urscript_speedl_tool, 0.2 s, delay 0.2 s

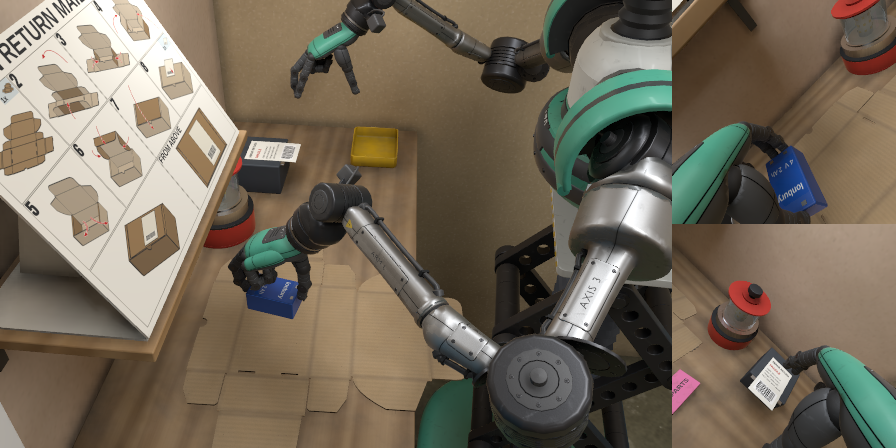R -18 597 1186, 0 100 0, -100 0 -8, 96, tips 15 -12 123, 23 106 124, 6 106 125, -10 40 69, -21 38 62. L -90 675 693, -1 100 0, 95 1 -31, 70, tips 16 -6 124, 24 -91 125, 5 -91 125, -10 -43 56, -22 -42 51. Base. Camera 839, 0 62 78, 100 0 0

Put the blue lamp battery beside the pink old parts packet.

speedl(in_tool([0.000, 0.000, 0.000, 0.00, 0.00, 0.00]), a=5) # right
rq_move(0) # right
set_thumb([0.000, 0.000, 0.000]) # right
set_index([0.000, 0.000, 0.000]) # right
set_middle([0.000, 0.000, 0.000]) # right
set_ring([0.000, 0.000, 0.000]) # right
set_little([0.000, 0.000, 0.000]) # right
speedl(in_tool([0.226, 0.038, 0.068, 0.00, 0.00, 0.04]), a=5) # left
rq_move(107) # left
set_thumb([0.000, 0.000, 0.000]) # left
set_index([0.000, 0.000, 0.000]) # left
set_middle([0.000, 0.000, 0.000]) # left
set_ring([0.000, 0.000, 0.000]) # left
set_little([0.000, 0.000, 0.000]) # left
set_base([0.000, 0.000, 0.00])
